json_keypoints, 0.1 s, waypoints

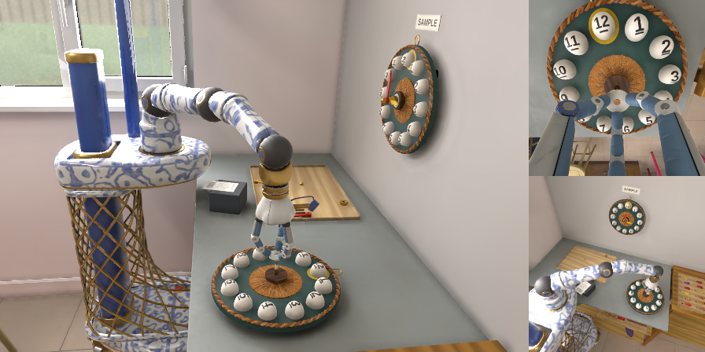R 391 -571 124, 4 0 -100, -49 -87 -2, 24, tips 0 -19 146, 20 11 146, -15 9 146. Base. Camera 257 -1394 660, 11 92 -38, 99 -11 3
{"arm": {"points": [386.4, -571.7, 243.9, 402.0, -551.8, 124.5, 380.3, -590.6, 123.4], "thumb": [0.0, -19.4, 145.9], "index": [20.4, 11.0, 146.4], "middle": [-15.5, 9.5, 145.8]}, "base": [0.0, 0.0, 0.000]}

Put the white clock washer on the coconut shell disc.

{"arm": {"points": [387.9, -572.5, 233.6, 399.7, -558.0, 114.1, 384.7, -584.9, 113.3], "thumb": [0.0, -13.2, 143.4], "index": [10.6, 6.2, 142.4], "middle": [-7.6, 4.5, 142.1]}, "base": [0.4, 0.9, 0.000]}
